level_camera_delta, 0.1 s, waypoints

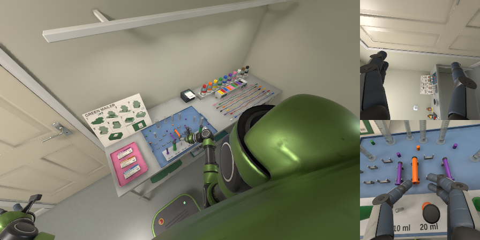R 29 825 502, -41 66 63, 83 0 55, 31, tips 0 -25 146, 12 23 147, -12 23 147. L -642 511 25, -92 0 39, 0 100 0, 126, tips 0 75 145, 12 -74 147, -12 -74 147. Base. Head -33 52. Camera 899, 0 78 62, 100 0 0

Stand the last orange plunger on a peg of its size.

R490500510479500487500t500500500i500500500m500500500 L500500501499500499500 B500500500
